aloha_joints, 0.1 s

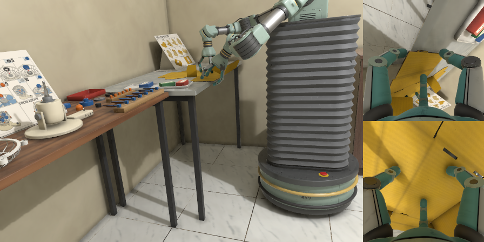R joints 69 19 -75 68 104 -109 -97, 586 -127 777, -1 0 -100, -100 4 1, 104, tips 0 -60 146, 52 30 146, -52 30 147. L joints 45 42 -72 122 47 -97 -20, 512 171 775, 64 -4 -77, 44 84 32, 75, tips 0 45 146, 40 -23 146, -40 -23 147. Torso joints 325. Base. Camera 65 1673 1029, 37 -88 -30, -93 -36 -10
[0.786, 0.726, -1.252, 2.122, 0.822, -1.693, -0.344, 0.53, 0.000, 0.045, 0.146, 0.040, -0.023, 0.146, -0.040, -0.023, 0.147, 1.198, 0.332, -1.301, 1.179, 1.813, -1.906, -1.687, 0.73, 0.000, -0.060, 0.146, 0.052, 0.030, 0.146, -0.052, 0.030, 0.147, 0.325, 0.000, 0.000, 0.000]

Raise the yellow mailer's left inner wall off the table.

[0.795, 0.715, -1.247, 2.097, 0.828, -1.689, -0.344, 0.53, 0.000, 0.046, 0.147, 0.040, -0.023, 0.146, -0.039, -0.023, 0.147, 1.173, 0.338, -1.304, 1.192, 1.775, -1.879, -1.699, 0.63, 0.000, -0.060, 0.146, 0.045, 0.026, 0.148, -0.047, 0.033, 0.148, 0.325, 0.000, 0.000, 0.000]
